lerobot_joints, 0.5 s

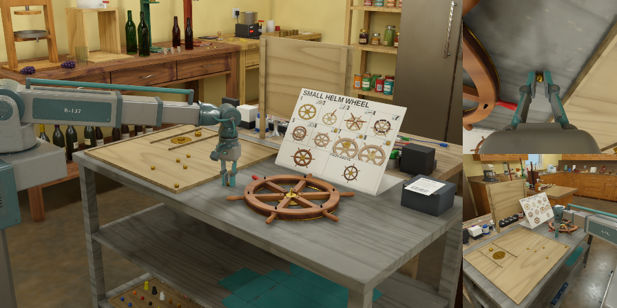R joints 29 82 101 101 0 -82 -48, 624 -318 16, 0 0 -100, -32 95 0, 13. Torso joints 606. Camera -557 -1486 703, 67 66 -33, 70 -72 0
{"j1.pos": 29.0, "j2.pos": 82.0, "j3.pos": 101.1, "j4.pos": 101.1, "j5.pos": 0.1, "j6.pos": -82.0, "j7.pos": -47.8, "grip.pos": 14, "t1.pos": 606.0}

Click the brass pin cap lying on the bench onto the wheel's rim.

{"j1.pos": 31.3, "j2.pos": 86.8, "j3.pos": 107.6, "j4.pos": 107.6, "j5.pos": 0.1, "j6.pos": -86.8, "j7.pos": -50.1, "grip.pos": 7, "t1.pos": 606.0}
